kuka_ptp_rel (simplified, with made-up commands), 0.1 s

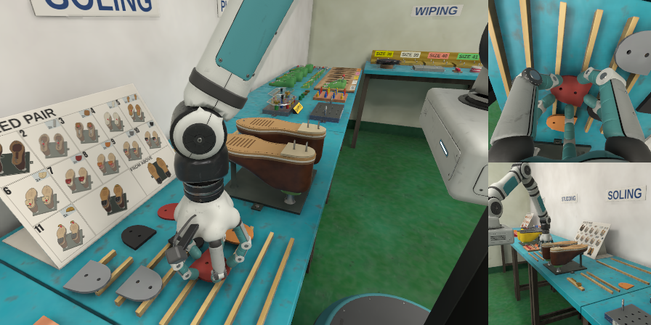R joints -35 44 105 0 31 80, 483 297 831, 0 0 -100, 70 -71 0, 51, tips 0 -32 145, 33 -11 146, 20 27 145, -20 27 146, -33 -11 146. Torso joints 719. Base. Camera 293 574 1209, 36 -80 -48, -92 -40 -1

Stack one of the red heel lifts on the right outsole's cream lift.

PTP_REL {A1 0.07, A2 -0.45, A3 0.24, A4 0.00, A5 0.21, A6 -0.07}
GRIP(35.6)
